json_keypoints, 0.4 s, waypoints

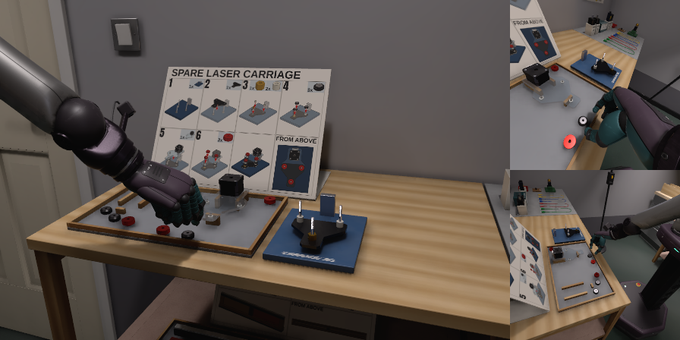R 528 -47 54, 34 12 -93, 34 -94 0, 20, tips 15 22 124, 15 72 125, 7 44 74, -10 40 66, -21 39 60. Camera -26 -503 388, 83 46 -33, 48 -88 -2
{"arm": {"points": [487.0, -61.4, 166.0, 520.8, -27.7, 54.0, 534.3, -65.6, 53.9], "thumb": [15.1, 22.4, 124.2], "index": [15.3, 71.7, 125.1], "middle": [6.7, 43.6, 73.7], "ring": [-10.0, 40.5, 65.8], "little": [-21.1, 38.9, 59.6]}}

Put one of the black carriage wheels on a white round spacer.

{"arm": {"points": [503.8, -58.0, 132.7, 537.5, -24.2, 20.7, 551.2, -62.5, 20.7], "thumb": [15.3, 21.9, 124.2], "index": [15.3, 71.8, 125.1], "middle": [6.6, 43.6, 73.8], "ring": [-10.1, 40.5, 65.3], "little": [-20.8, 38.9, 59.6]}}
